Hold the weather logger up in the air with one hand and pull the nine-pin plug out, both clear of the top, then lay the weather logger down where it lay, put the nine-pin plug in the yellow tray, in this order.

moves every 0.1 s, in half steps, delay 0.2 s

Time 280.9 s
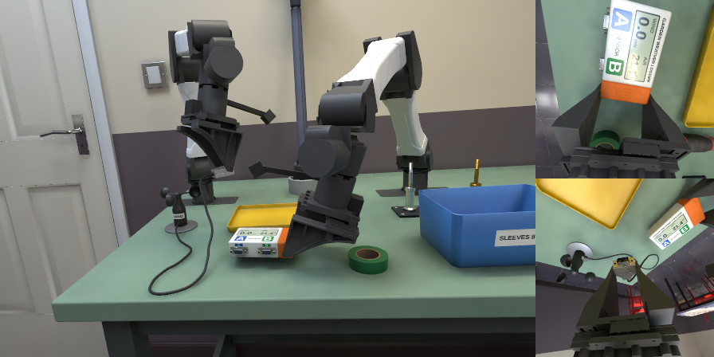C513 R473534410481597483563499423032 L503563382466594507521500598066

hold
L492504500
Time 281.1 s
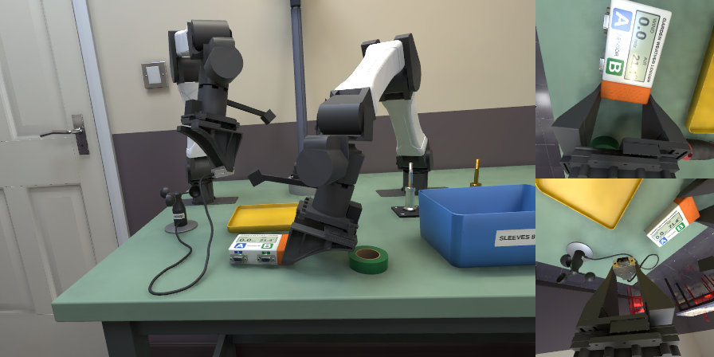C513 R473534410481597483563499423032 L502565382466594507521501598066

L492504502
hold
R497498505 L492506502502500502510
R504508511
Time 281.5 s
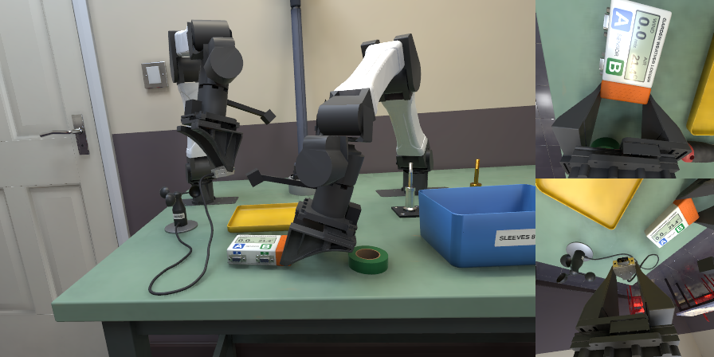C513 R473534410481597483563499423032 L502565382465594506521501598066

R517520521 L494502501
R538540535 L498492500
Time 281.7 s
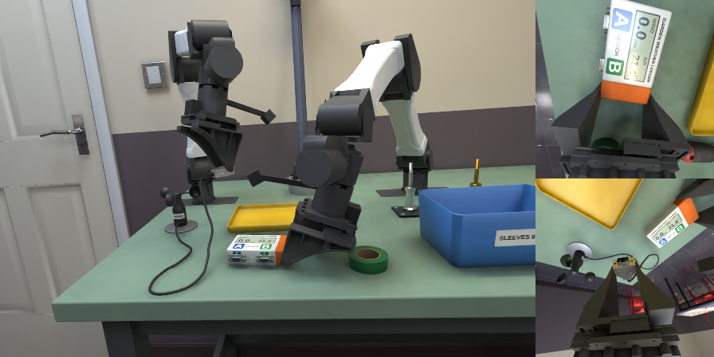C513 R473534411481597483563499423032 L502566382465594506521501598074

R557556547 L502480502
R567568555 L511460502
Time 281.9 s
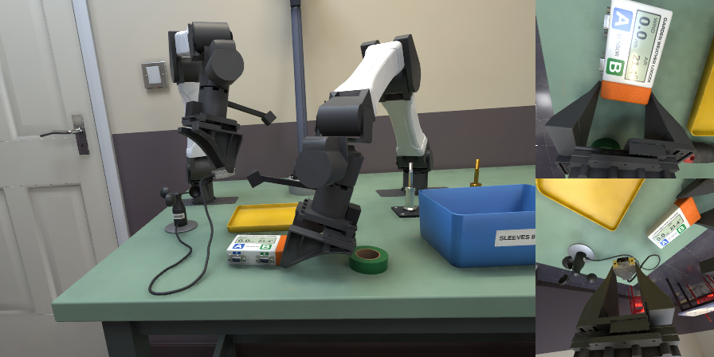C513 R473535412480597484563500422032 L502566381465594506521501598075

R572574560 L520438500
R572574560 L533416501
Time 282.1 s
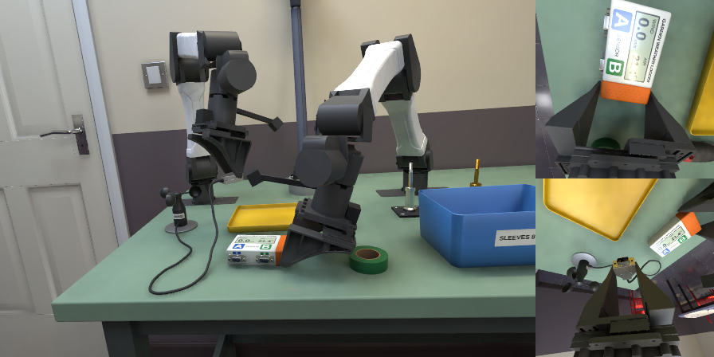C513 R478539416480597484563500422032 L502565381465594507520500598075

R570570559 L544402505
R560568552 L554396511
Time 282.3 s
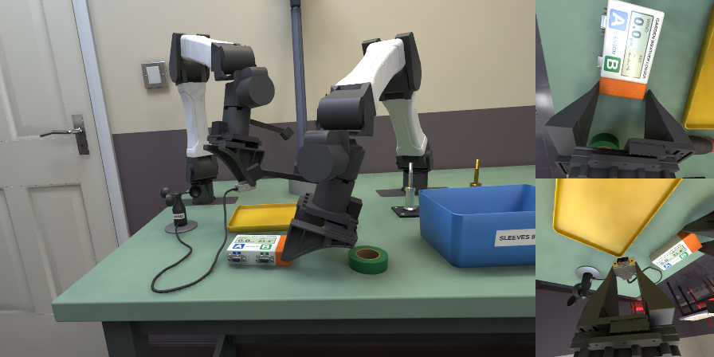C513 R484546421480597484563500422032 L504562382466594508521499598075

R551568546 L557396516
R533562532 L549414516
